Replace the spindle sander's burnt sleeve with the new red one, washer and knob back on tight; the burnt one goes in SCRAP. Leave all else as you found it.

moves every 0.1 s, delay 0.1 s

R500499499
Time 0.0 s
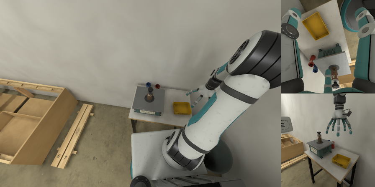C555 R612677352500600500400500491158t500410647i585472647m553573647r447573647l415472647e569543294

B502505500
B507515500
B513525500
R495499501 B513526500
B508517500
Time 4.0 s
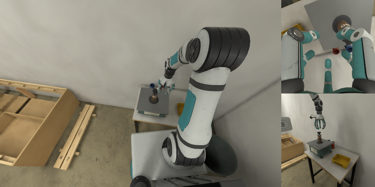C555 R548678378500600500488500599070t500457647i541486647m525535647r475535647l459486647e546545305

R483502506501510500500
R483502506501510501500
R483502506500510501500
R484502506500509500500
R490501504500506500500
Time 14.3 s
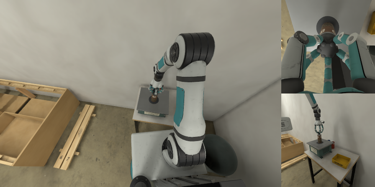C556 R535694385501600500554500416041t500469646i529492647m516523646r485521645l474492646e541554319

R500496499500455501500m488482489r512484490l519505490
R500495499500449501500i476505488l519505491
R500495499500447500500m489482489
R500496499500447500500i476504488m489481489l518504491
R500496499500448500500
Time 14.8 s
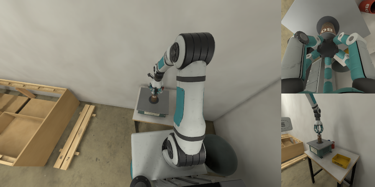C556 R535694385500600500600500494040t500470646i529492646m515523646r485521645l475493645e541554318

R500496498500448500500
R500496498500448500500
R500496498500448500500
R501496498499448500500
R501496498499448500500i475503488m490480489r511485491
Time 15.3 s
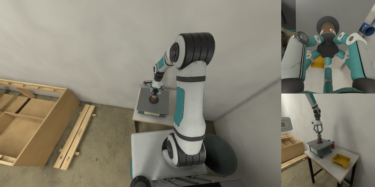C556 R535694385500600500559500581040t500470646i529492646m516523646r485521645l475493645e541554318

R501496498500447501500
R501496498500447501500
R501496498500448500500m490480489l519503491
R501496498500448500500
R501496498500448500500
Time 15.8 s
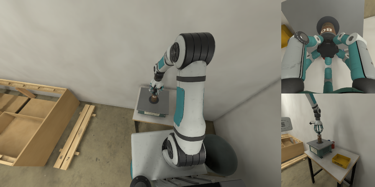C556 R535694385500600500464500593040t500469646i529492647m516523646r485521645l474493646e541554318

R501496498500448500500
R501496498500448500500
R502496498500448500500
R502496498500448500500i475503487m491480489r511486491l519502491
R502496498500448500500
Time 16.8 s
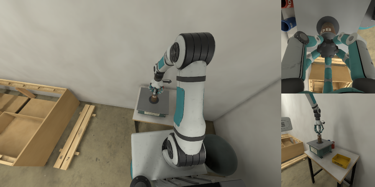C556 R535694385500600500431500428040t500469646i529492646m516522646r485521645l474492646e541554319

R501497499500448500500
R501497499500452500500
R501497499500470500500
hold
hold
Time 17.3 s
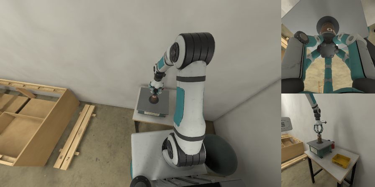C556 R535694385500600500490500401040t500469646i529491647m516522646r485521645l475492646e541554319

R501497499500500500500i475503487m491481489r510488493l518501491
hold
Rt500513495i481503491m493485493r508491495l514501494
R501497499500501500500t500505498i493501497m498495498r503497498l505500498
R501497500500502500500t500499500i500500501m500501500r500501500l499500500
R501498500500502500500i501500500
R501498499500502500500t500499500m500500499r499500500
R501499499500503500500m500500499r499500499l500499499
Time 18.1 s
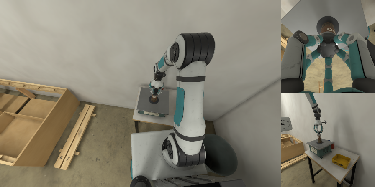C555 R535694386500600500487500401044t500467647i531491647m517524647r485523646l473493646e541554319

R501500500500505500500t500497500i502499500m502502500r498502500l498498500
R501501500500511500500t500494499i505497499m505506500r494507500l492496500
R501501499500518500500i505497499m505506500r494508500l491494500
R502500498500531500500t500498500r495505501l493496501
R501499498500544500500l497499501
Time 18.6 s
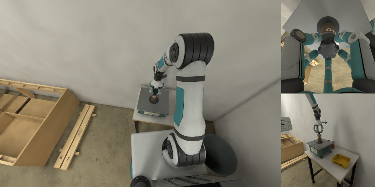C556 R535694386500600500464500407057t500462646i535489646m521529646r479529646l466489646e541554319

R501499499501550500500i500500501l500500501
R501499499501551500500
R501499499500550500500i499500500
R501499499500550500500
R501499499500551500500
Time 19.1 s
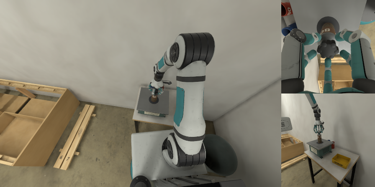C555 R535694386500600500403500474059t500462647i536488647m523531646r478530647l464488647e541554319

R501499499500551500500
R501499499500550500500
R501499499500550500500
R501499499500551500500
R501499499500551500500
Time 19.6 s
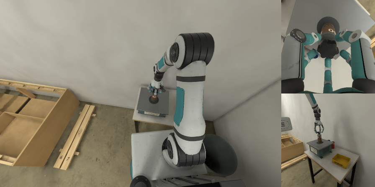C556 R535694386500600500424500565059t500462647i535488646m523531646r478530647l464488647e541554319

R501499499500550500500
R501499499501550500500
R501499499501551500500
R501499499500551500500
R501499499500550500500
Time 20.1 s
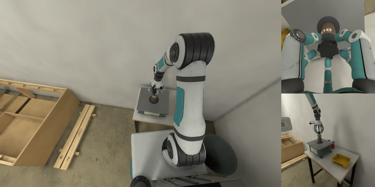C555 R535694386500600500512500599059t500462647i535488646m523531646r478530647l464488647e541554319

R501500499500550500500
R501499499500551500500
R501499499500551500500
R501499499501550500500
R501499499501550500500
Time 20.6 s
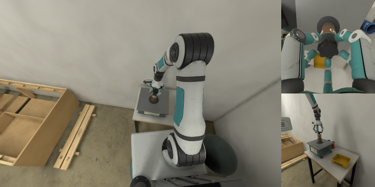C556 R535694386500600500588500547059t500462647i535488646m523531646r478530647l464488647e541554319

R501499499500551500500
R501499499500551500500
R501499499500550500500
R501499499501550500500
R501499499501551500500
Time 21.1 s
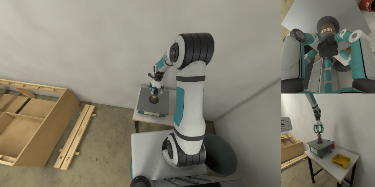C556 R535694386500600500589500454059t500462647i535488646m523531646r478530647l464488647e541554319

R501499499500551500500
R501499499500550500500
R501499499500537500500
R500499499500516500500
hold
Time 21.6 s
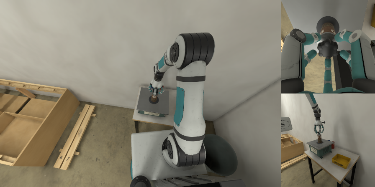C556 R535694386500600500527500404059t500462647i535488646m523531646r478530647l464488647e541554319

hold
Rm500501500r501500500
R501499499500499500500t500504500i497501500m498498500r503497500l504502500
R501499499500498500500t500507500i494502500m496495500r505494500l507503500
R501499499500496500500t500510500i491503500m494492500r506492500l510503500
R501499499500493500500t500505500i494502500m494491500r503496500l505502500
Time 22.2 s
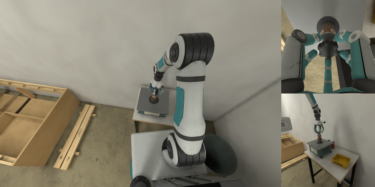C556 R535694386500600500528500404051t500467647i532489646m520528646r481527647l469490647e541554319

R501499499500490500500t500505500i496502500m498497500r500500499l506502500
R502498500500488500500t500501499i498501499r503497498l503502498
R501497500500485500500t500507497i490503496m494491495r508489495l512504495
R501496499501480501500t500513494i482506492m489483491r514482491l520507490
R502496499501467501500t500515493i479507489m486480488r516479488l524509487
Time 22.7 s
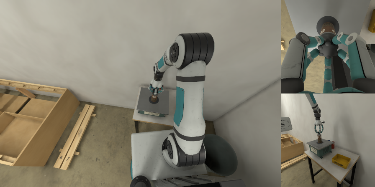C556 R535694386501600500550499413043t500473646i527491646m518525647r482524647l473490647e541554319

R501496500500455500500
R501496500500449500500i481508490l522510488
R501496500500448500500i482508490l521510488
R501496500500448500500
R501496500500448501500l521511488
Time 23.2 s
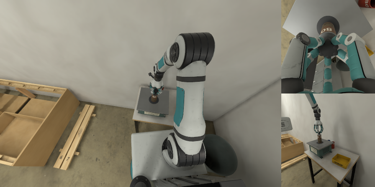C556 R535694385501600500599499484041t500474646i525491646m518524646r482524647l474490647e541554319

R501496500500448501500
R501496500500447500500
R501496499500447500500
R501496499500448501500
R501496499500448501500
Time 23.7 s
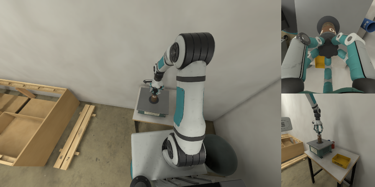C556 R535694385500600500567500575041t500474646i525491646m518524646r482524647l474490647e541554319

R500496499500448500500
R500496499500448500500
R500496499500448500500i482509490l521512487
R501496499500448500500
R501497499499447500500
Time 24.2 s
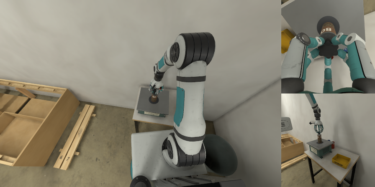C556 R535694386500600500474500596041t500474646i525491646m518524646r482524647l474490647e541554318

R501497499499447500500
R501496499500448500500
R501497498500448500500
R501497498500448500500
R501497498500448500500i483510490m485482488r514480488l520513488
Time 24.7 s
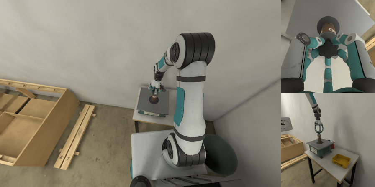C556 R535694386500600500405500530041t500474646i525491646m518524646r482524647l474490647e541554318

R501497498500448500500
R501497499500447500500
R501497499500447500500
R501497499500448500500
R501497499500448500500
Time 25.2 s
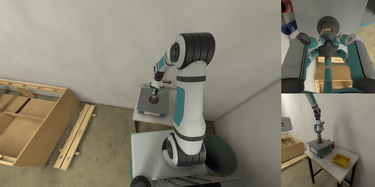C556 R535694386500600500424500435041t500474646i525491646m517525646r482524647l474491647e541554319

R501497499500448500500
R501497499500451500500
R501497499501470500500
R501497499501490500500
hold
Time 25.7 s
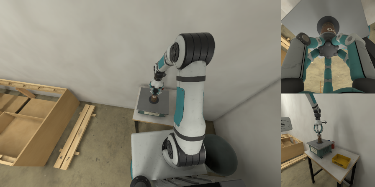C556 R535694386500600500489500401042t500474646i525491646m517525646r482524647l474491647e541554319

hold
R502497499500501500500t500506497i491505496m493490495r508489495l511507495
R502497499500502500500t500499500i499500500m500499500r500499500l501500500
R502498499500502500500i501500500m500501500r499500500l499500500
R502498499500503500500
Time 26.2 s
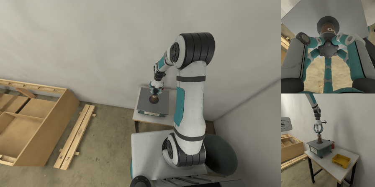C556 R535693386500600500488500401045t500473646i527490646m519526647r481526647l472490647e541554319

R501499499500504500500t500500499i501500499m500500499r500500499l500500499
R501500499500505500500t500499499m500500499r500500499l500500499
R501501499500510500500t500494500i505499500m503504499r498503499l495498499
R501501499501518500500t500491501i509498501m505506500r496505500l493498500
R501500498501532500500i511498501r496505500
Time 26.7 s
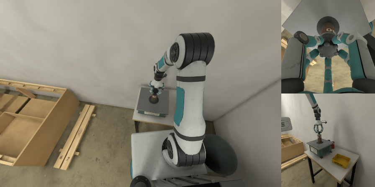C556 R535694386500600500470500405053t500467646i531489646m521529646r479529647l468489646e541554319

R501499498500544500500i505499501m502502501r499502500
R501499499500549500500m499499500l498500500
R501499499500550500500
R501499499500551500500t500499500
R501499499500551500500
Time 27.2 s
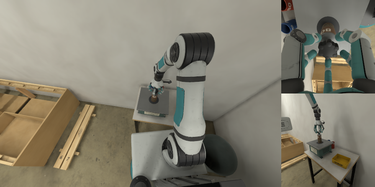C556 R535694386500600500406500465059t500463646i536488647m522531646r478531647l464488647e541554319

R501499499500550500500
R501499499500550500500
R501499499500551500500
R501499499500551500500
R501499499500550500500
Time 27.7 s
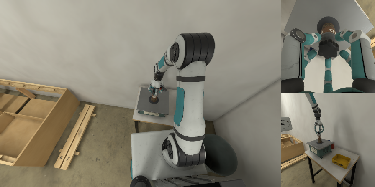C555 R535694386500600500419500558059t500462646i536488647m522531646r478531647l464488647e541554319

R501499499500550500500
R501499499500551500500
R501499499500551500500
R501499499500550500500
R501499499501550500500
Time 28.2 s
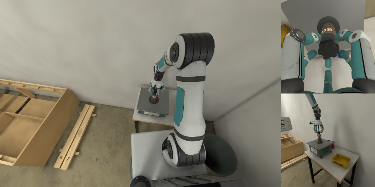C556 R535694386500600500502500600059t500462646i536488647m522531646r478531647l464488647e541554319

R501499499501551500500
R501499499500551500500
R501499499500550500500
R501499499500550500500
R501499499500551500500
